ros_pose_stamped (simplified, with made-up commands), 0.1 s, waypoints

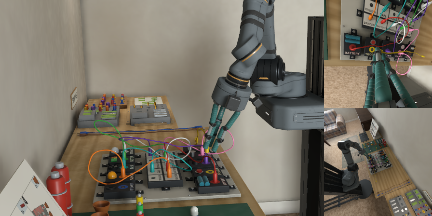R 387 324 112, 33 -19 -92, 76 -53 38, 15. Camera 596 1640 515, -5 -98 -21, -100 6 -3
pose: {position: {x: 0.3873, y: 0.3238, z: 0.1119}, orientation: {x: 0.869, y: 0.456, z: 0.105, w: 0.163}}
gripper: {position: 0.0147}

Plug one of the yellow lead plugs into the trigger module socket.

pose: {position: {x: 0.3813, y: 0.3304, z: 0.0856}, orientation: {x: 0.848, y: 0.489, z: 0.102, w: 0.177}}
gripper: {position: 0.0000}
